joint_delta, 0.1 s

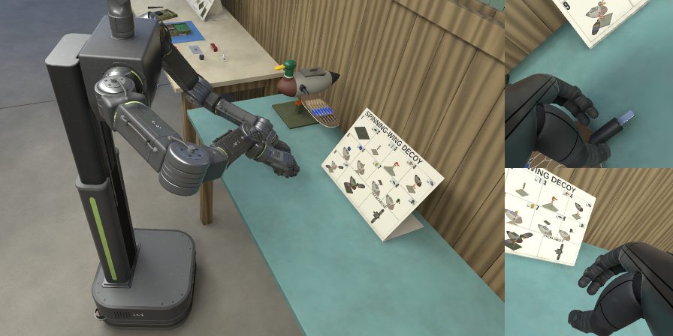R joints 90 56 -112 120 23 -59 104, 543 -186 1061, 25 15 -96, 96 -17 23, 26, tips 13 20 105, 20 58 105, 6 58 106, -9 34 55, -18 33 49. L joints 29 12 -44 70 -3 -65 69, 579 121 830, 1 -8 -100, -91 -42 2, 30, tips 13 -18 105, 20 -60 105, 5 -61 105, -8 -34 55, -18 -33 50. Torso joints 856. Base. Camera 360 -1081 1888, 6 74 -67, 100 -2 8

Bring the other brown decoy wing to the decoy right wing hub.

R500500500500500500500501t500500500i500500500m500500500r500500500l500500499 L501490498468492525507501t500500499i500499501m500501500r500500501l500501500 B500500500
